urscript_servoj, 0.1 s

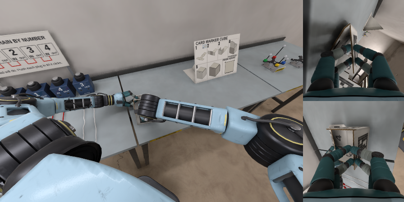R joints 83 -13 -98 88 -125 69 68, 386 227 128, 39 34 -86, -65 -56 -52, 0, tips 19 -11 130, 19 0 124, -19 10 130, -19 -6 130. L joints -11 76 -27 88 12 36 -109, 480 370 56, 75 -60 -28, 46 17 87, 0, tips 19 7 128, 19 -10 129, -19 -6 128, -19 10 129. Torso joints 706. Base. Head 30 50. Camera 118 40 601, 56 32 -77, 50 -87 0
servoj([1.4527, -0.2191, -1.7191, 1.5291, -2.1841, 1.2006, 1.1789]) # right
rq_move(255) # right
set_thumb([0.019, -0.011, 0.130]) # right
set_index([0.019, 0.000, 0.124]) # right
set_middle([-0.019, 0.010, 0.130]) # right
set_ring([-0.019, -0.006, 0.130]) # right
servoj([-0.1976, 1.3282, -0.4758, 1.5420, 0.2057, 0.6312, -1.8983]) # left
rq_move(254) # left
set_thumb([0.019, 0.007, 0.128]) # left
set_index([0.019, -0.010, 0.129]) # left
set_middle([-0.019, -0.006, 0.128]) # left
set_ring([-0.019, 0.010, 0.129]) # left
set_torso([0.706])
set_base([0.000, 0.000, 0.0000])
set_head([0.5232, 0.8723])

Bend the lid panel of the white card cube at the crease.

servoj([1.4454, -0.2199, -1.7250, 1.5208, -2.1855, 1.1923, 1.1767]) # right
rq_move(249) # right
set_thumb([0.019, -0.008, 0.130]) # right
set_index([0.019, 0.010, 0.130]) # right
set_ring([-0.019, -0.004, 0.129]) # right
servoj([-0.1847, 1.3302, -0.4853, 1.5371, 0.1967, 0.6333, -1.8772]) # left
rq_move(255) # left
set_thumb([0.018, 0.007, 0.128]) # left
set_index([0.019, -0.002, 0.125]) # left
set_middle([-0.019, -0.003, 0.126]) # left
set_ring([-0.019, 0.002, 0.125]) # left
set_base([0.000, 0.000, -0.0004])
set_head([0.5219, 0.8724])
